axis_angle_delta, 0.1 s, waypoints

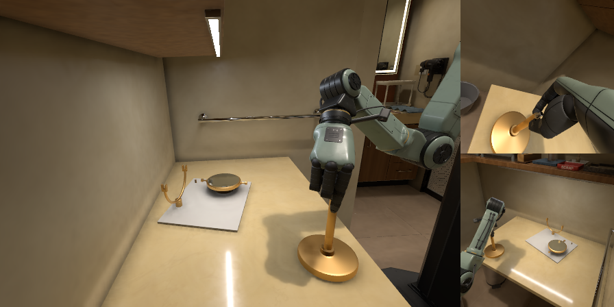R 594 118 160, 2 2 -100, 60 80 3, 4, tips 18 39 149, 22 70 151, 8 53 85, -13 49 75. Base. Camera 886 499 426, -17 -93 -33, -98 19 -4

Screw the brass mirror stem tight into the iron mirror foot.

position: 0.0 0.0 0.0; rotation: 0.79 -0.61 -0.05 0.5; gripper: 0.7; thumb: 0.3 -0.4 0.0; index: -0.1 0.4 0.0; middle: 0.0 0.0 -0.1; ring: 0.0 0.0 0.0
base: -0.1 0.0 0.0
